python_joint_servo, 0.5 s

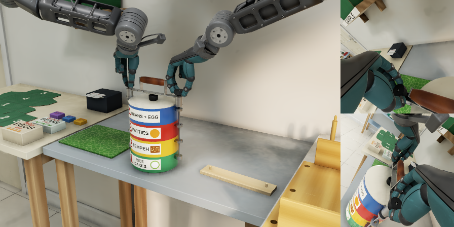R joints 2 63 -91 127 -22 -22 30, 62 -90 1012, 3 12 -99, 21 97 13, 20, tips 15 30 124, 23 66 125, 6 66 124, -10 40 65. L joints -41 16 -62 109 -69 -98 117, 59 87 1013, 8 10 -99, -64 -75 -13, 20, tips 15 -30 124, 24 -65 125, 6 -65 125, -10 -40 64. Torso joints 675. Base. Camera -814 -603 1294, 80 50 -33, 53 -85 0
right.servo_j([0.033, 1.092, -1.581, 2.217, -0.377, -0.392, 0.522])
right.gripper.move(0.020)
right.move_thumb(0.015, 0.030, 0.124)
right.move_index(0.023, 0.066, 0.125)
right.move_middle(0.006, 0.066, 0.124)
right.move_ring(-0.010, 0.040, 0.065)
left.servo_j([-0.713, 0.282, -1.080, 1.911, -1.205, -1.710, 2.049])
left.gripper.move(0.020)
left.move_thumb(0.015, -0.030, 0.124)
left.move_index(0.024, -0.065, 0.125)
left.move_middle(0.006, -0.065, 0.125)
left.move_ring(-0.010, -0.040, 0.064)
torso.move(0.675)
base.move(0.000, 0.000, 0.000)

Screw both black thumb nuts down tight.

right.servo_j([-0.407, 0.979, -1.310, 2.186, -0.999, -0.703, 1.214])
right.gripper.move(0.004)
right.move_thumb(0.018, 0.056, 0.114)
right.move_index(0.022, 0.053, 0.121)
right.move_middle(0.005, 0.053, 0.119)
right.move_ring(-0.010, 0.040, 0.059)
left.servo_j([-0.643, 0.554, -1.213, 2.014, -1.226, -1.443, 1.812])
left.gripper.move(0.004)
left.move_thumb(0.017, -0.050, 0.118)
left.move_index(0.022, -0.053, 0.122)
left.move_middle(0.005, -0.055, 0.121)
left.move_ring(-0.010, -0.040, 0.058)
